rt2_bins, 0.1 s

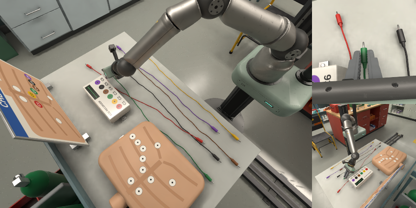R 558 -524 40, 6 -69 -72, -99 6 -14, 11. Camera 766 24 741, -32 -32 -89, -74 67 2

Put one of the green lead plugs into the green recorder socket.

0 132 134 137 132 107 119 255
